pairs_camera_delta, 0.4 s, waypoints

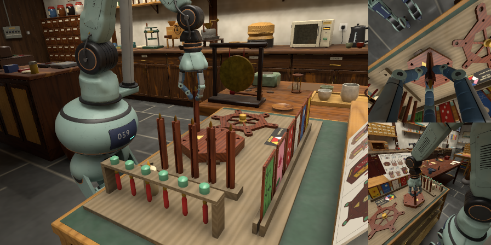R 39 -92 894, 7 93 35, 100 -4 -8, 14, tips 0 -14 146, 14 7 146, -14 8 146. Base. Camera 1212, -6 -93 -36

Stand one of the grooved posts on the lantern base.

position x=+0 y=-3 z=-1 grip=+4 thumb thumb_x=+0 thumb_y=-3 thumb_z=+0 index index_x=+3 index_y=+1 index_z=+0 middle middle_x=-2 middle_y=+1 middle_z=+0 | base forward=-1 left=+0 turn_left=+0.0
